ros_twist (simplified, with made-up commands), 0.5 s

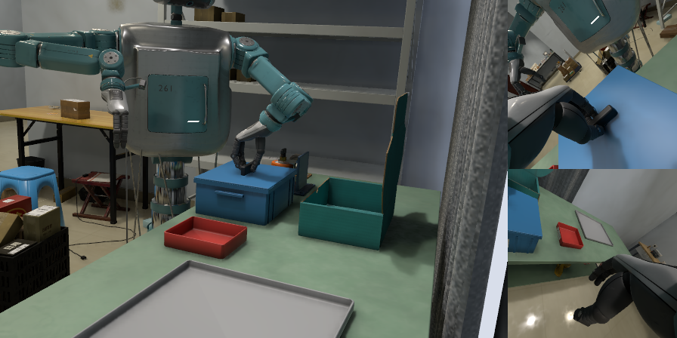R 422 -202 983, 0 0 -100, 100 0 0, 60, tips 15 9 124, 21 84 125, 4 84 125. L 486 143 919, 1 -1 -100, 63 78 0, 10, tips 16 -34 124, 21 -59 125, 4 -59 125. Base. Camera 1769 -268 1229, -92 31 -23, 30 95 5

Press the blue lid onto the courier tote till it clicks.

right_twist: {linear: {x: 0.000, y: 0.000, z: 0.000}, angular: {x: 0.00, y: 0.00, z: 0.00}}
right_gripper: {position: 0.060}
right_thumb: {thumb_x: 0.000, thumb_y: 0.000, thumb_z: 0.000}
right_index: {index_x: 0.000, index_y: 0.000, index_z: 0.000}
right_middle: {middle_x: 0.000, middle_y: 0.000, middle_z: 0.000}
left_twist: {linear: {x: -0.011, y: -0.004, z: 0.100}, angular: {x: 0.00, y: 0.00, z: 0.00}}
left_gripper: {position: 0.017}
left_thumb: {thumb_x: -0.002, thumb_y: 0.028, thumb_z: 0.007}
left_index: {index_x: 0.001, index_y: -0.017, index_z: 0.004}
left_middle: {middle_x: 0.000, middle_y: -0.014, middle_z: 0.003}
cmd_vel: {linear: {x: 0.000, y: 0.000}, angular: {z: 0.000}}
